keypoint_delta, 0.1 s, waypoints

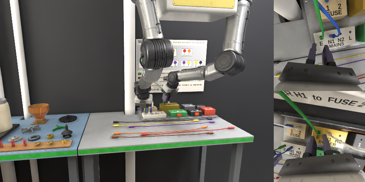R 197 264 1128, -23 88 41, 88 0 48, 21. L 47 302 999, 9 88 46, 98 0 -20, 21. Base. Camera 368, 0 19 98, 100 0 0

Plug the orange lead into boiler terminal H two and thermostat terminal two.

R510470457525516475527506489 L493477453483520463477510475 B500500500
